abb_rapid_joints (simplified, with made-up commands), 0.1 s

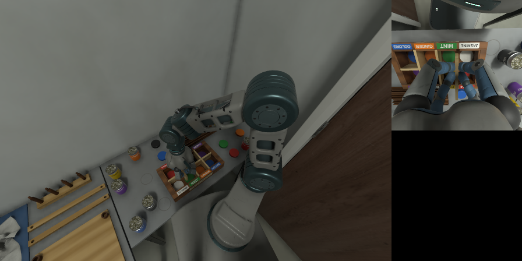R joints 55 -109 8 126 -4 51 -6, 309 104 124, -8 -3 -100, 46 89 -7, 11, tips 0 -15 157, 15 0 157, 0 15 156, -15 0 156. Torso joints 539. Base. Camera 13 139 756, 61 -20 -77, -31 -95 0
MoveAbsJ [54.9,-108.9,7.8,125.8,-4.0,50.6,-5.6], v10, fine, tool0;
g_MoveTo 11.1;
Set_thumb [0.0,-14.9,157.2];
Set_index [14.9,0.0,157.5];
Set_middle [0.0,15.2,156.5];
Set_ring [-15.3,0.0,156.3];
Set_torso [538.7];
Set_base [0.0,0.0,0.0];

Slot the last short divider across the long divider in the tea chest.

MoveAbsJ [54.6,-109.1,8.7,126.4,-4.5,49.2,-6.0], v60, fine, tool0;
g_MoveTo 0.0;
Set_thumb [0.0,-2.1,150.5];
Set_index [-4.0,-1.0,146.6];
Set_middle [2.0,0.2,148.5];
Set_ring [-0.3,-1.0,148.3];
Set_base [0.1,0.0,0.0];
